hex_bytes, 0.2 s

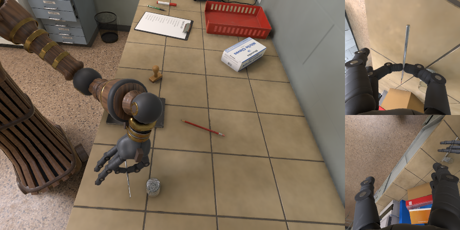R -344 262 9, 0 100 0, 79 0 61, 126, tips 0 -75 145, 23 74 147, 0 74 147, -23 74 147. L -97 582 198, -27 88 -38, 90 38 22, 0, tips 0 11 128, 23 -78 145, 0 -6 130, -23 -78 145. Camera 636, 6 81 58, 100 -8 0

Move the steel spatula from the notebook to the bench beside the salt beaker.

80080080080080080000080080080080080080080080080080080080078377693669285F7BAFFF800800800800800800800800800800800800
